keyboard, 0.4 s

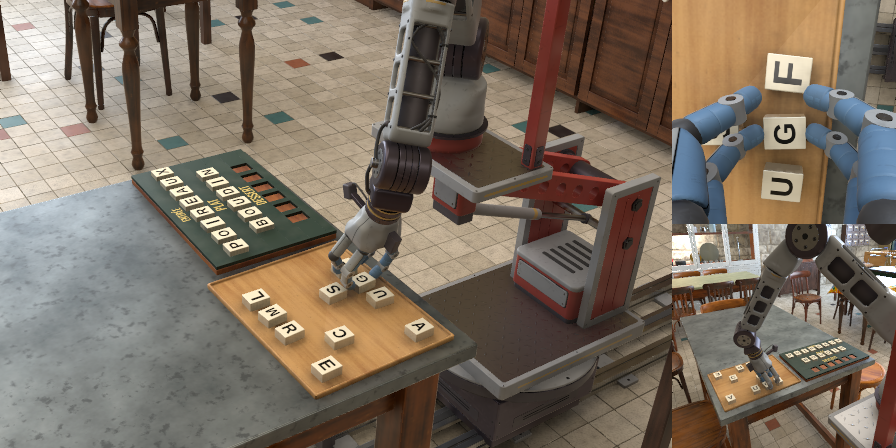R 72 904 1336, -22 94 26, 77 0 64, 32, tips 18 -25 146, 18 23 146, -18 26 147, -18 -26 147. Base. Camera 936, 2 52 85, 100 -4 0

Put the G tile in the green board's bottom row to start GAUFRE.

> a4 r25 w8 z3 thumb 0 -1 2 index 0 3 1 middle 0 4 1 ring 0 -3 1
